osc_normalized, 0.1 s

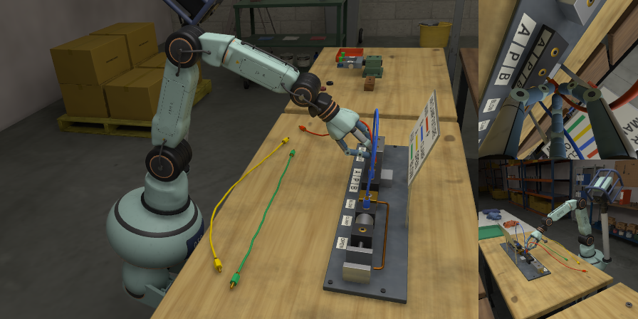R 595 24 111, 70 6 -71, 70 6 71, 8, tips 0 -15 147, 11 3 145, -10 3 145. Base. Camera 639 -1170 706, -30 84 -46, 95 30 -8

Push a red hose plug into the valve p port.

[0.004, -0.003, -0.010, 0.019, 0.055, -0.001, 1.00, 0.000, 0.000, 0.000, 0.000, 0.000, 0.000, 0.000, 0.000, 0.000, 0.000, 0.000, 0.000]
